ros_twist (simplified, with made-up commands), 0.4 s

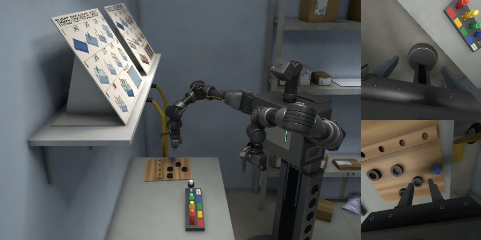R 381 -577 82, 0 1 -100, -45 -89 -1, 37. L 368 117 286, 0 0 -100, 0 -100 0, 110. Base. Camera 1267 1041 1060, -46 -80 -37, -87 50 -1

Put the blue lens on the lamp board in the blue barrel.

right_twist: {linear: {x: -0.034, y: -0.095, z: -0.047}, angular: {x: 0.00, y: 0.00, z: 0.00}}
right_gripper: {position: 0.037}
left_twist: {linear: {x: 0.000, y: 0.000, z: 0.000}, angular: {x: 0.00, y: 0.00, z: 0.00}}
left_gripper: {position: 0.110}
cmd_vel: {linear: {x: 0.000, y: 0.000}, angular: {z: 0.000}}
